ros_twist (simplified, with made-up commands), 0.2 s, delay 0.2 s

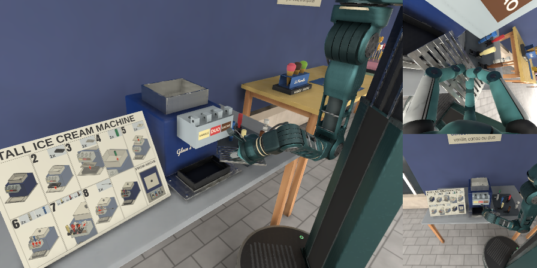R 316 -45 845, 15 -83 -54, -86 -38 33, 10, tips 0 -19 151, 0 0 148, -18 10 152. Base. Camera 432 731 1312, 4 -88 -47, -100 -8 5

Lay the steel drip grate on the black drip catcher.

twist: {linear: {x: 0.128, y: 0.059, z: -0.053}, angular: {x: -0.06, y: 0.10, z: 0.67}}
gripper: {position: 0.000}
thumb: {thumb_x: 0.000, thumb_y: 0.000, thumb_z: 0.000}
index: {index_x: 0.000, index_y: 0.000, index_z: 0.000}
middle: {middle_x: 0.000, middle_y: 0.000, middle_z: 0.000}
cmd_vel: {linear: {x: 0.000, y: 0.000}, angular: {z: 0.00}}
